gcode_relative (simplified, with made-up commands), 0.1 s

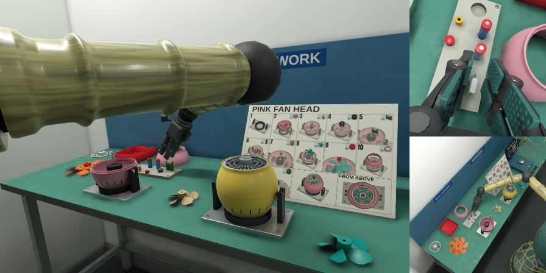R 867 81 90, -2 59 -81, 100 3 0, 22. Base. Camera 84 -605 366, 82 53 -21, 53 -85 -7

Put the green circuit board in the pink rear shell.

G91 G1 X-0.1 Y0.2 Z-5.3
